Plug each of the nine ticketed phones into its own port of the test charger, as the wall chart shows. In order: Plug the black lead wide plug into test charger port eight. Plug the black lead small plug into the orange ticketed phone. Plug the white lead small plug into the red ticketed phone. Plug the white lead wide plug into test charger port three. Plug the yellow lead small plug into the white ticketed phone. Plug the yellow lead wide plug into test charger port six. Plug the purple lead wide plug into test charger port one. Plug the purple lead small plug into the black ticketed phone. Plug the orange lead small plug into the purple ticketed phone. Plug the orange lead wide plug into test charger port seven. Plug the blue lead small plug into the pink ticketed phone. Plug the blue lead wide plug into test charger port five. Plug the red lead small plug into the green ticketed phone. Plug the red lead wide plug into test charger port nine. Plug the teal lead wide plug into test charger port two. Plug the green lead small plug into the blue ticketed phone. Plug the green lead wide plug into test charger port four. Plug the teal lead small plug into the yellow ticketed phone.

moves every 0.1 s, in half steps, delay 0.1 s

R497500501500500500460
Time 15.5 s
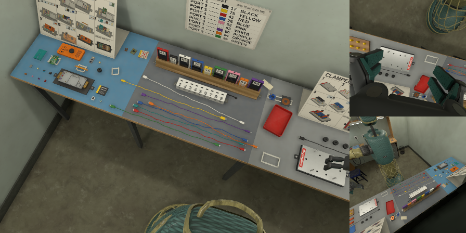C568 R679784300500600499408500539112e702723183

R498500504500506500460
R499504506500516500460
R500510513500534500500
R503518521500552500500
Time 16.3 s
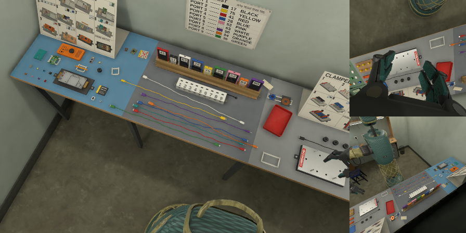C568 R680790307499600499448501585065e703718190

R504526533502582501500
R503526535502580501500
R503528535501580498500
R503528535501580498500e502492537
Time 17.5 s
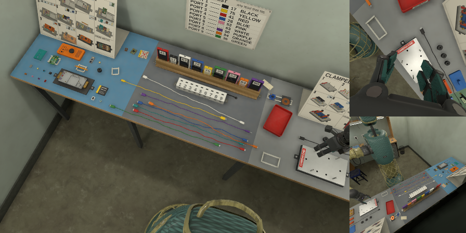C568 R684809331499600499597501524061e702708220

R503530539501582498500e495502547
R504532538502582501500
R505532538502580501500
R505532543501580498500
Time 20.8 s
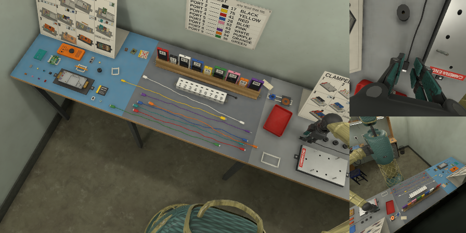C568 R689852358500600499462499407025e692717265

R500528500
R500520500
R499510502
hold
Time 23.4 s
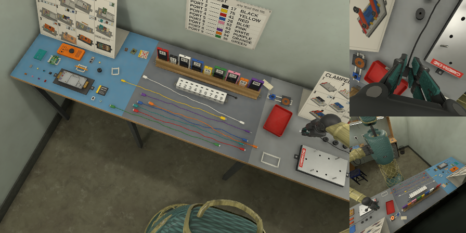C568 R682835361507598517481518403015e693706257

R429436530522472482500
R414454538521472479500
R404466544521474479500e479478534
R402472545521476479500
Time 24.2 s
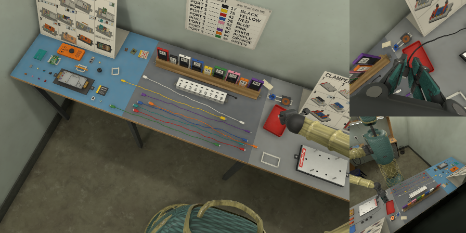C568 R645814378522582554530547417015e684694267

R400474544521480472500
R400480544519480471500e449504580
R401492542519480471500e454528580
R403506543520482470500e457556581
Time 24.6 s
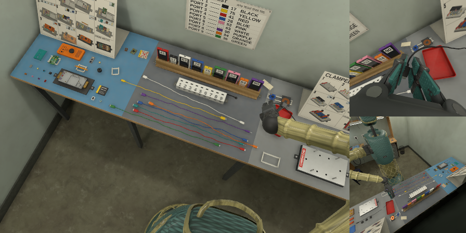C568 R623808388528567569553549431015e674695283

R408522541518484469500e444558590
R410532542518486469500e424546598
R405536542518486469500e407546601
R406538540517488466500e398546597
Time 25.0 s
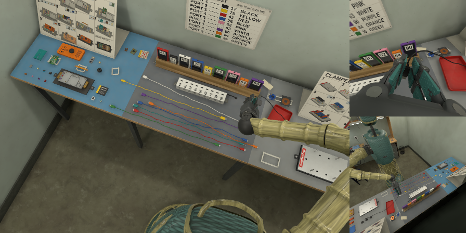C568 R602812397532550581571543445015e661705302

R407538539515490465500e389546592
R409538539515492465500e384548585
R410536542515492465500e382550575
R421536546516492463500e383552565
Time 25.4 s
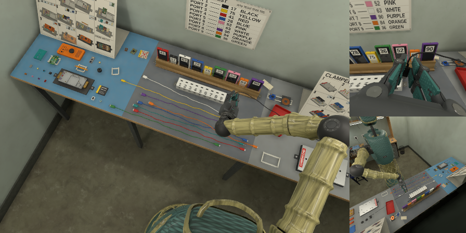C568 R581820406535531588585529456015e637715322

R438536552516494463500e388554554
R465538556515496465500e406554540
R488538556513498469500
R499538542510500476500
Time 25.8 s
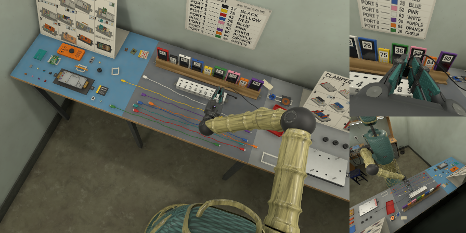C568 R567828418536510593592510463015e613727334

R504534527505500485500
R507526513
R505518503
R503508499
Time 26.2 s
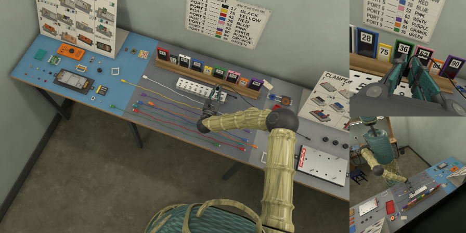C568 R567835424536500593593500464015e605736337

hold
hold
hold
hold
R502500501
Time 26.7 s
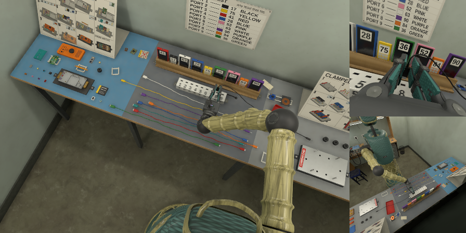C568 R567836424536500593593500464015e605737337

hold
hold
hold
R504510500
R506522501
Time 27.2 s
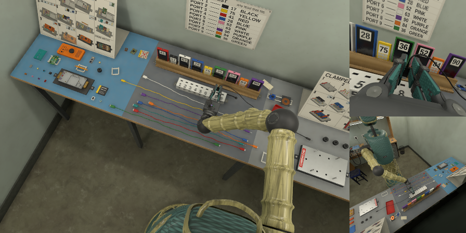C568 R567836425536500593593500464015e606737337

R504526500
R502524501
R500518500
R500514500e490506502
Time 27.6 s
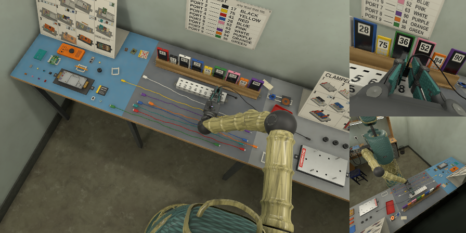C568 R568841425536500593593500464015e605741337

R501514498e490504502
R499516497497500501500e497512501
R499520497
R498522499495500502500
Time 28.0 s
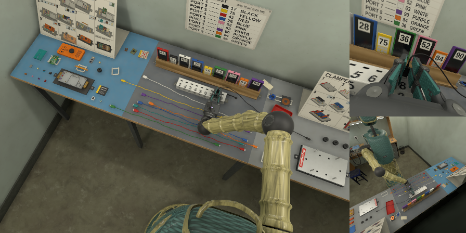C568 R568843425536499593593500464015e604743337

hold
hold
R499508497497500501500
R499502497
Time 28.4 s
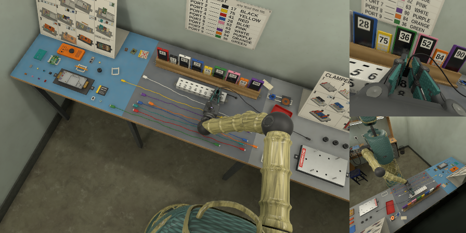C568 R568845425536500593593500464015e604744337

R499500497499500502500
hold
hold
R498500499498500499510
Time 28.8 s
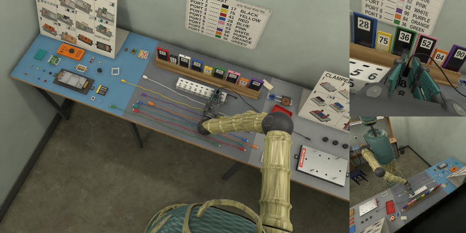C568 R569845425536500593593500464015e604744337

R498500499498500499506
hold
hold
R499500497
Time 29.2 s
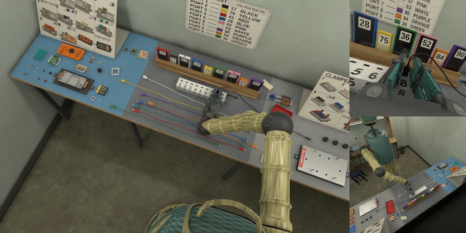C568 R568845425536500593593500464021e604744337

R497498492
R492494480
R488490465
R486478453495500497500
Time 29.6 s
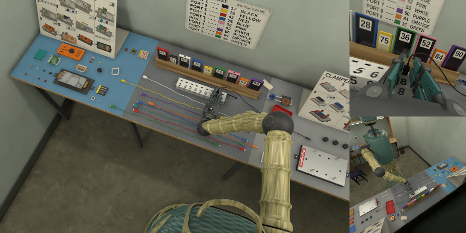C568 R567844423536500593593500464021e604743337

R487464442483500494500
R495450437474498489500e513404493
R509442437465496485500
R529446443459494484500
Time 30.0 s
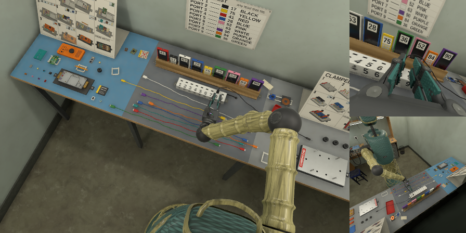C568 R565837410535509593593492465021e607731336

R556460450459494484500
R582480456459492484500e551398461
R600494461458490486500e556406454
R609498465458488486500e559416449
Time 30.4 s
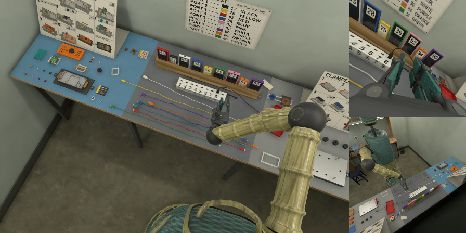C568 R577828399533533588593471476021e616706329

R612502464460486487500e554418446
R613500462462486488500e543420445
R611500461461484489500e537424445
R610500463461482489540e529428447
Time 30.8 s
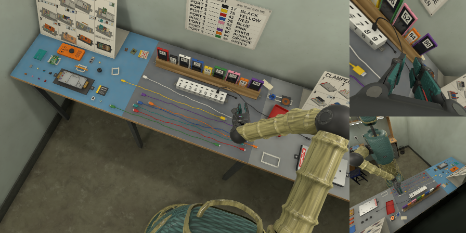C568 R601829391529555579590457497021e628689318

R610500463461482489540e517434453
R610500463462480492540e507440459
R610500463461478494533
R610498463462478495500
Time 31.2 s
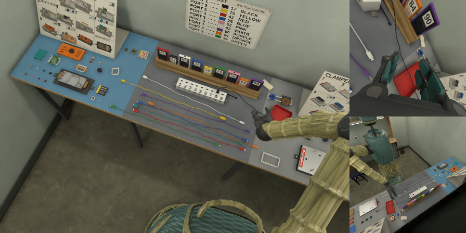C568 R625829383523573564585453523060e634675307

R610500463464478496500
R610500463464476496500
R610500463463474497500
R607498464465474498500
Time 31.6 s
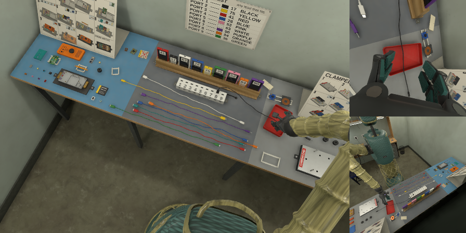C568 R650829374516588545577460550070e635668302

R607500464466474501500
R606506463466472501500
R600514465467472504500e530534504
R585520469469474505500e537544507
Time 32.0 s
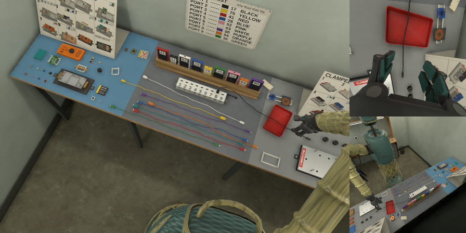C568 R674830366508597524563477574070e637669301

R572528471471474504500
R553526479478478504500
R532520485485486504500
R516510490493492501500
